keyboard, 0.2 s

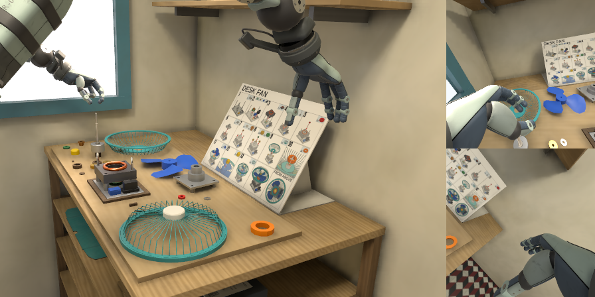R 158 157 704, 0 100 0, 86 0 52, 81, tips 13 -10 103, 18 89 104, 3 90 105, -11 90 102. L -389 260 1299, 48 79 -38, -62 0 -78, 25, tips 13 -21 104, 19 -58 106, 5 -58 105, -8 -34 56. Base. Camera 469, 1 30 96, 100 -4 0

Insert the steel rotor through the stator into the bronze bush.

L> a24 f7 w32 k4 q4 l5
